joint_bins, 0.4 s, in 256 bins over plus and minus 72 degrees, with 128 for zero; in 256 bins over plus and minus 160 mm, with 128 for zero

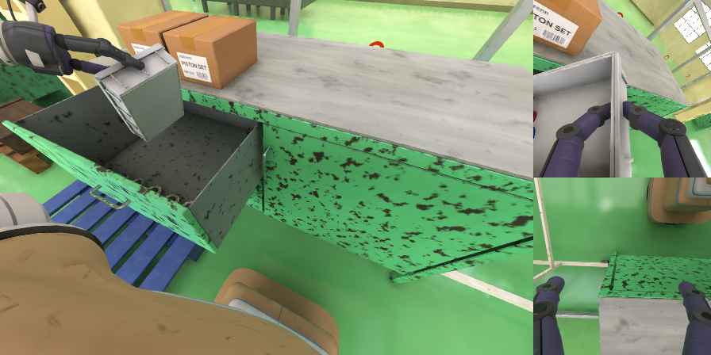R joints 164 0 135 53 -46 115 5, 355 -463 266, 0 0 -100, 0 100 0, 126, tips 0 -74 146, 0 74 147. L joints 138 109 -78 118 -69 35 -135, 368 430 141, 75 -56 -36, -19 -70 69, 0, tips 0 5 146, 0 -10 147. Torso joints 242. Camera 130 34 282, 55 26 -79, 43 -90 0

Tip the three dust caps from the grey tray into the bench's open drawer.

128 128 128 128 128 128 128 255 128 128 128 128 128 128 122 126 121 112 130 131 140 0 128 128 128 128 128 128 128
